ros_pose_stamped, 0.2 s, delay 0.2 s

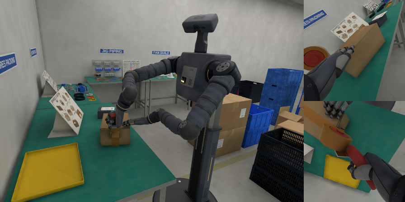R 614 -21 239, 83 -39 -41, -42 6 -91, 0, tips 38 63 103, 20 38 75, 6 36 72, -10 38 58, -22 37 55. L 371 -157 80, 21 -21 -95, -71 64 -30, 30, tips 56 -104 74, 27 -143 97, 4 -154 101, -18 -145 98, -40 -123 85. Base. Camera 773 795 625, -45 -84 -30, -89 45 5
right_pose: {position: {x: 0.6145, y: -0.0211, z: 0.2390}, orientation: {x: -0.493, y: 0.679, z: -0.476, w: 0.262}}
right_gripper: {position: 0.0000}
right_thumb: {thumb_x: 0.0384, thumb_y: 0.0629, thumb_z: 0.1027}
right_index: {index_x: 0.0201, index_y: 0.0376, index_z: 0.0749}
right_middle: {middle_x: 0.0056, middle_y: 0.0363, middle_z: 0.0724}
right_ring: {ring_x: -0.0100, ring_y: 0.0379, ring_z: 0.0583}
right_little: {little_x: -0.0222, little_y: 0.0375, little_z: 0.0545}
left_pose: {position: {x: 0.3711, y: -0.1570, z: 0.0803}, orientation: {x: -0.402, y: 0.903, z: -0.140, w: 0.056}}
left_gripper: {position: 0.0297}
left_thumb: {thumb_x: 0.0557, thumb_y: -0.1037, thumb_z: 0.0741}
left_index: {index_x: 0.0266, index_y: -0.1431, index_z: 0.0969}
left_middle: {middle_x: 0.0042, middle_y: -0.1539, middle_z: 0.1007}
left_ring: {ring_x: -0.0178, ring_y: -0.1446, ring_z: 0.0976}
left_little: {little_x: -0.0399, little_y: -0.1226, little_z: 0.0848}
base: {forward: 0.0000, left: 0.0000, turn_left: 0.000}

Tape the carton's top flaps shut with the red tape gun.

right_pose: {position: {x: 0.6076, y: -0.0506, z: 0.2611}, orientation: {x: -0.469, y: 0.703, z: -0.443, w: 0.300}}
right_thumb: {thumb_x: 0.0346, thumb_y: 0.0736, thumb_z: 0.0962}
right_index: {index_x: 0.0211, index_y: 0.0446, index_z: 0.0520}
right_middle: {middle_x: 0.0069, middle_y: 0.0410, middle_z: 0.0506}
right_ring: {ring_x: -0.0100, ring_y: 0.0380, ring_z: 0.0581}
right_little: {little_x: -0.0219, little_y: 0.0375, little_z: 0.0545}
left_pose: {position: {x: 0.3705, y: -0.1545, z: 0.0688}, orientation: {x: -0.406, y: 0.906, z: -0.113, w: 0.042}}
left_gripper: {position: 0.0148}
left_thumb: {thumb_x: 0.0558, thumb_y: -0.1037, thumb_z: 0.0742}
left_index: {index_x: 0.0254, index_y: -0.1396, index_z: 0.1006}
left_middle: {middle_x: 0.0050, middle_y: -0.1418, middle_z: 0.1126}
left_ring: {ring_x: -0.0175, ring_y: -0.1389, ring_z: 0.1036}
left_little: {little_x: -0.0399, little_y: -0.1225, little_z: 0.0850}
